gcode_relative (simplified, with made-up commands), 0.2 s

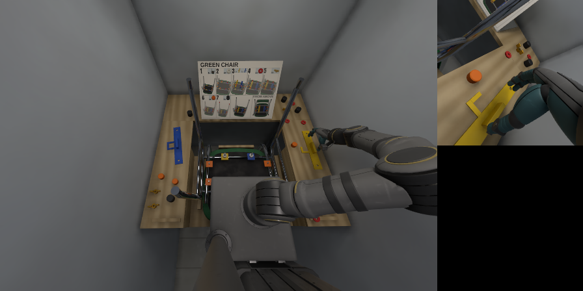R 352 -312 221, -7 -11 -99, 99 10 -8, 72, tips 12 -3 104, 20 82 105, 5 82 105. Base. Head 0 62. Camera 3 158 840, 47 0 -88, 0 -100 0

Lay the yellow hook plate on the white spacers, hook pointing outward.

G91 G1 X0.8 Y-9.6 Z-10.2 A-0.2 B0.0 C-2.1 S72.0
